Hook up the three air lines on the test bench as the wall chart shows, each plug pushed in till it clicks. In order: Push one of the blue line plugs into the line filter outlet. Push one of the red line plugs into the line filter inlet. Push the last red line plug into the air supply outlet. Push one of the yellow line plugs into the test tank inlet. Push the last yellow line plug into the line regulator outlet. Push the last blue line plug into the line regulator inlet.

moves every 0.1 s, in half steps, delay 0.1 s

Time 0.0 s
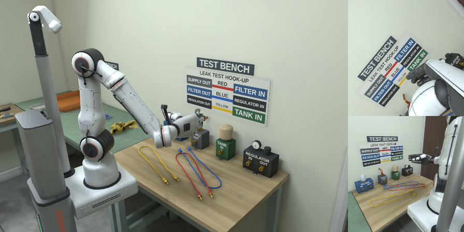C521 R507628580483508598599504517136t521485675i530648677m506649678r482650673l460647646e417553528

hold
Ri499500500m500498500
Ri497500500m500473498r500485502l500497502
Ri494500500m501437479r501441491l502469509
Ri493500499m502425446r502417458l509424494
Rm503448440r503433425l510416454
Rm502480460r502472437l506450436
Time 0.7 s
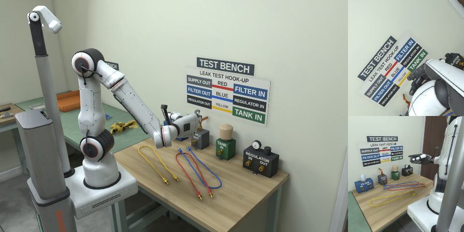C521 R507628580483508598599504517103t521484675i523645677m507571637r484570643l467584648e417553529

Rl501488453
Rm500499492r501500493l500502480
Rm500500494r500500497l501501494
Rl501500497 B505499500
Rl501500498 B518496500
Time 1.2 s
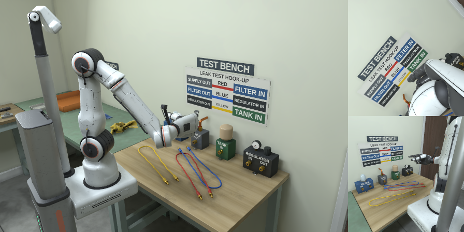C521 R507628580483508598599504517097t521484675i522643678m509562607r486557594l470555586e417553529

B532492500
B538491501
B533492501
B519495500
hold
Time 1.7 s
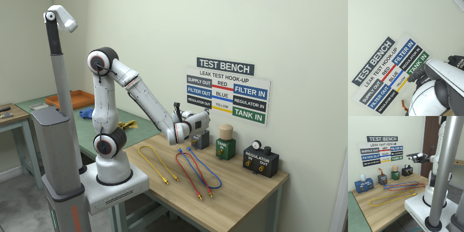C521 R522629587483508598598504517097t521484675i522643678m509562606r486557593l470555585e431553535

R492496496
hold
hold
hold
hold
